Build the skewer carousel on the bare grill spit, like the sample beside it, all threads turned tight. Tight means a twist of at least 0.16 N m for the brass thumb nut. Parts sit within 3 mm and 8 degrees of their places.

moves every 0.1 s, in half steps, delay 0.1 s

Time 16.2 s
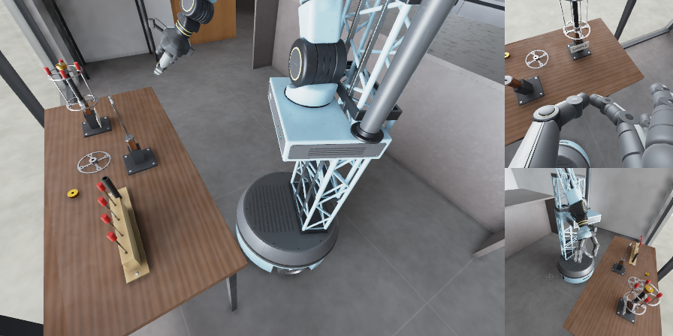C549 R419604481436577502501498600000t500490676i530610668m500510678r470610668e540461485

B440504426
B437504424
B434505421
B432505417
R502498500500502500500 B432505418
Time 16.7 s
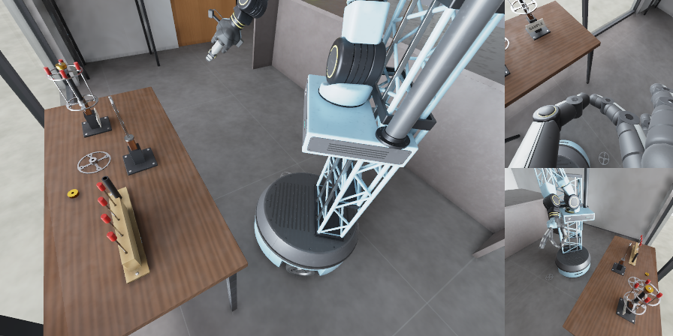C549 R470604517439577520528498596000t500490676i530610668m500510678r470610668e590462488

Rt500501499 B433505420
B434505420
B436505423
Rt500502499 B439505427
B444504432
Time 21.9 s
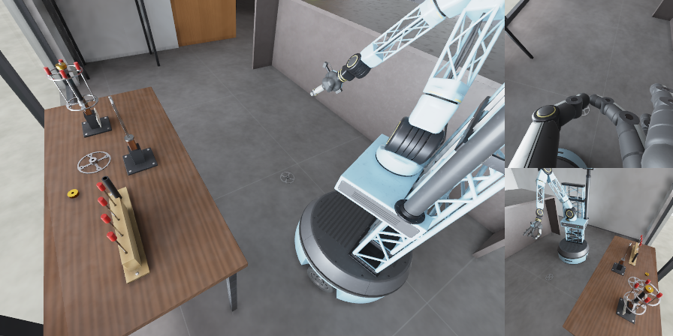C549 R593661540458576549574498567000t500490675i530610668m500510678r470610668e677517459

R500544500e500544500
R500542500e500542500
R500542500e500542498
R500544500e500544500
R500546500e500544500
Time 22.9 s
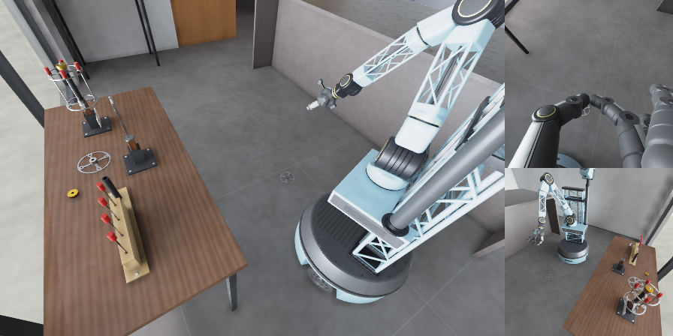C549 R593683540458576549574498567000t500490675i530610668m500510678r470610668e677539459

R500536500e498540489
R500528500e496532489
R500520500e497522493
R500512500e500512498
hold
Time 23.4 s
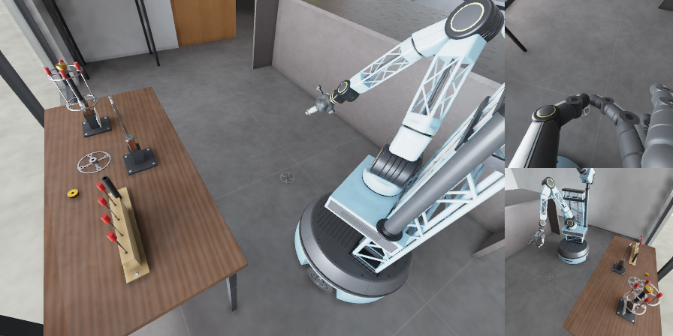C549 R594691541458576549574498567000t500490675i530610668m500510678r470610668e676549457

hold
hold
R500504500
R500514500e500512502
R500530500e500530500
R500546498t500501499e502546502
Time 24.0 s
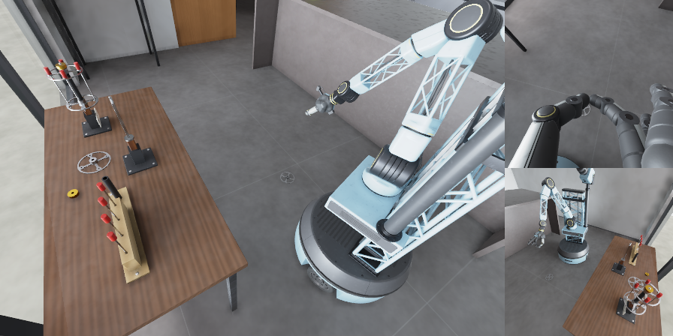C549 R593693540458576548574498567000t500490675i530610668m500510678r470610668e676552458

R500554500e503550507
R500554500e502550509
R500546500t500502499e500546502
R500530500e497536487
R500512500
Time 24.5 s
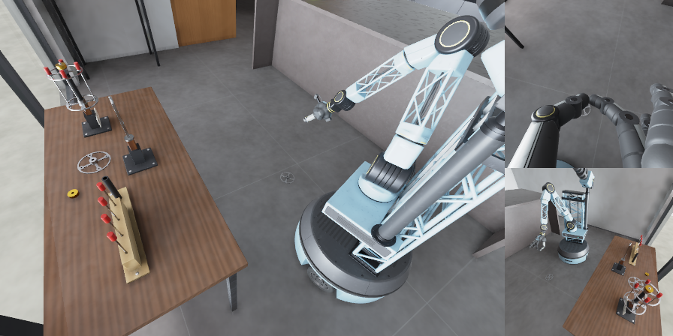C549 R593705540457576549574498567000t500489675i530610668m500509678r470610668e676563458

hold
hold
hold
hold
R498518498500502500500
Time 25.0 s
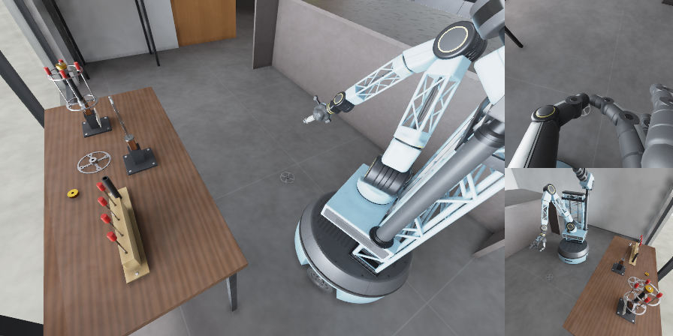C549 R593706540458576549574498567000t500489675i530610668m500509678r470610668e676564457

R498540498500504500500t500498500i500502498m500501499r500502498
R497568495500506500500t500488501i500508494m500512501r500508494
R495584495500508500500t500479501i500512491m500521501r500512491
R493600492500508500500t500479501i500512491m500521501
R494608490500510500500t500485500r500507494
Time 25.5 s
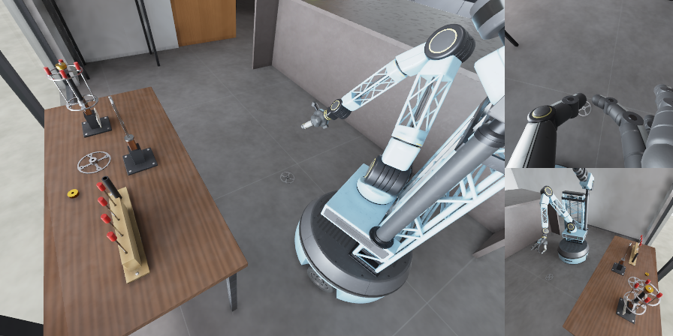C549 R593720540460576550577499564024t500476676i530619661m500523679r470619661e677574474

R494610490500510500500m500506500r500504497
R492610490500510498500t500497500r500503498
R493608492500510498500t500499500
R493610492500512500500t500501500m500499500
R495608493500512500500
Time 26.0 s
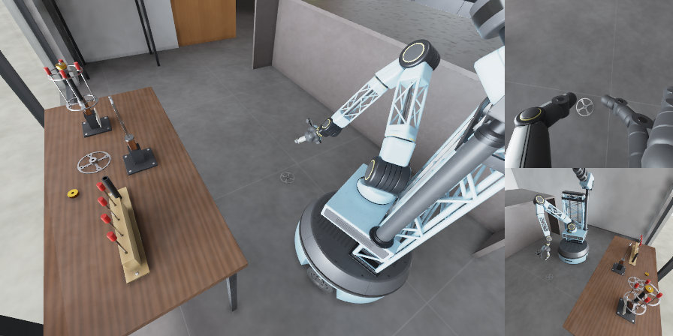C549 R591748538464576554582498557044t500466676i530624657m500532679r470625657e676600501

R494608490500510500500
R494594490500508500500e490610565
R495582493500508500500e493598552
R495572495500508498500e505596542
R495572495500508500500e504596538
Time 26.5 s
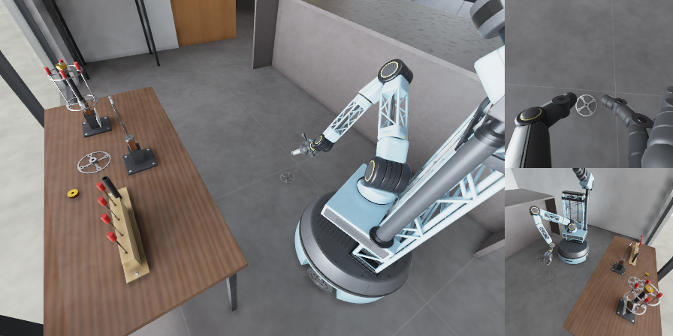C549 R590772536468576556586499551042t500466676i530624657m500532679r470625657e675627517

R497572495500508500500e516604532
R495572493500506500500e513602527
R497574495500506500500
R495572495500506500500e502596519
R495574495500508500500e505600515
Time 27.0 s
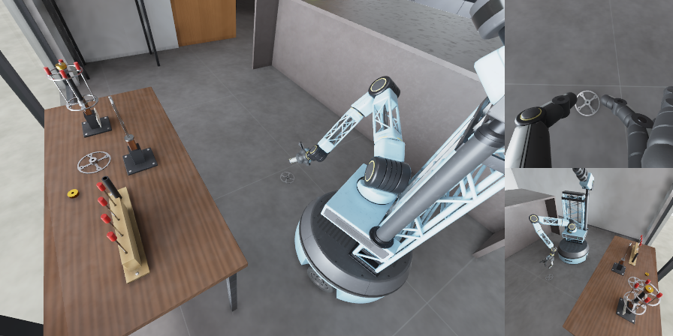C549 R589789535471577558589499546042t500466676i530624657m500532679r470625657e676647523

R495576497500506500500e499596512
R496578501500506500500e505596507
R496578501e507596504
R495580503500504500500e498594500
R493580505e501592496
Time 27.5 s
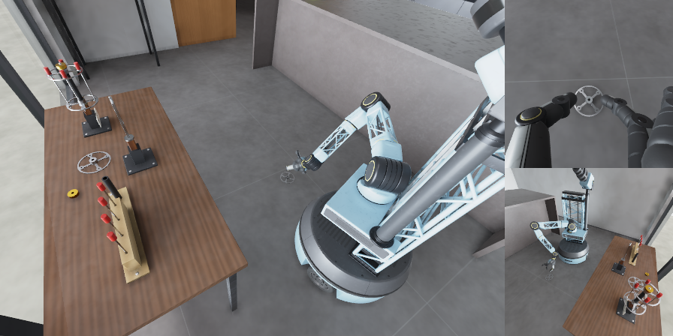C549 R588811535475577559591499541042t500466676i530624657m500532679r470625657e677676525

R494584509500502500500e504592493
R494588511500502500500e500588492
R494572511e491566494
R496552507e489544496
R499526504e497522497
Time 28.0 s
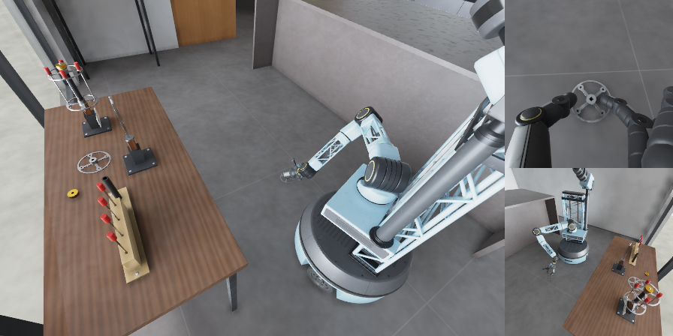C549 R586829538476577559592498539042t500466676i530624657m500532679r470625657e677693524

Re498506500
hold
hold
hold
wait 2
R501516506e516524491
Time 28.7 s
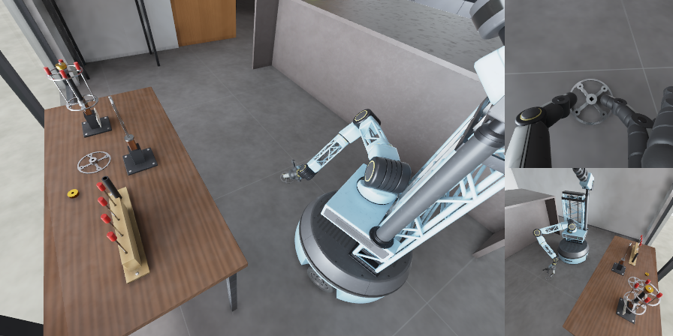C549 R586833538476577559592498539042t500466676i530624657m500532679r470625657e676695524

R501534513e517540487
R503550513e509546488
R503554513e496542491
R503548507e496540491
R502532502e497528493
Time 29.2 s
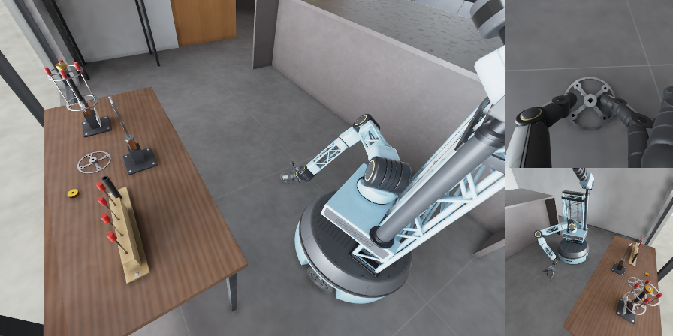C549 R587843541476577559592498539042t500466676i530624657m500532679r470625657e677706521

R502514500e498510498
Rt500499500e496506499
hold
R502508500500502498500
hold
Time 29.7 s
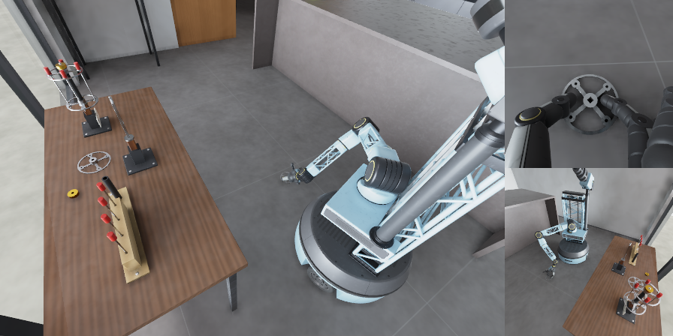C549 R587845541475576559592500539042t500466675i530624657m500532679r470625657e678707521

hold
Rt500503500m500495499
Rt500504500m500494499
hold
Rm500495500
